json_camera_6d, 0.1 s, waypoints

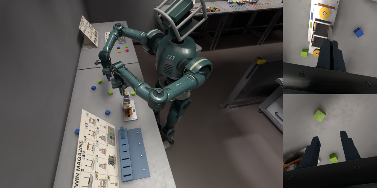R -261 -133 1137, 3 67 74, 7 -74 66, 40. L -128 -6 928, 1 69 73, -98 14 -12, 3. Base. Camera 919, -1 -67 -74
{"right": {"position": [-0.261, -0.133, 1.137], "rotation": [-0.997, -0.038, 0.069, 0.074, -0.744, 0.664], "gripper": 0.040}, "left": {"position": [-0.128, -0.006, 0.928], "rotation": [0.182, 0.715, -0.675, -0.983, 0.136, -0.120], "gripper": 0.003}, "base": [0.000, 0.000, 0.000]}

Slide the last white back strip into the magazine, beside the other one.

{"right": {"position": [-0.261, -0.133, 1.137], "rotation": [-0.998, -0.029, 0.060, 0.062, -0.745, 0.664], "gripper": 0.040}, "left": {"position": [-0.126, 0.029, 0.969], "rotation": [0.182, 0.716, -0.674, -0.983, 0.136, -0.121], "gripper": 0.000}, "base": [0.000, 0.000, 0.000]}
